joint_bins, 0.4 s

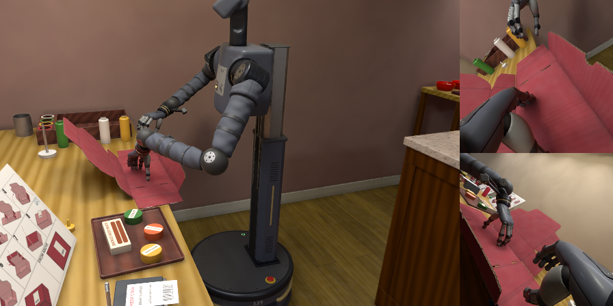R joints -31 70 -9 122 -6 6 55, 400 -240 873, 42 37 -83, 63 54 56, 47, tips 15 16 125, 21 78 125, 4 77 125, -13 78 122, -27 80 109. L joints 32 26 -53 98 58 -62 -30, 454 14 795, 2 -3 -100, -22 98 -3, 96, tips 16 12 122, 21 -106 124, 4 -106 125, -13 -107 122, -28 -103 103. Torso joints 715. Base. Camera 554 1522 1480, -28 -88 -37, -96 29 2

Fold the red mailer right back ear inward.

251 144 16 120 159 83 135 123 128 128 128 128 128 128 128 128 128 128 128 128 128 128 128 128 128 128 128 128 128 128 231 127 128 128 128 128 128 128 128 128 128 128 128 128 128 128 128 128 128 128
